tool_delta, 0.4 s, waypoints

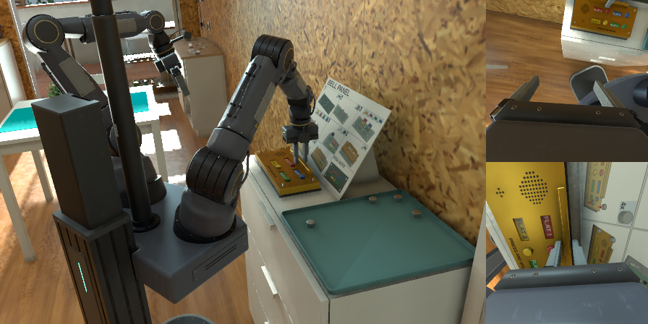R 155 631 1337, 0 100 -1, 97 0 23, 21. L -225 370 1388, 29 95 10, 32 0 -95, 110. Base. Camera 1493, -3 43 90, 100 7 0

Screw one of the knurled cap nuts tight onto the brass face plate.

R444485465500500485515 L500500500500500500500 B500500500
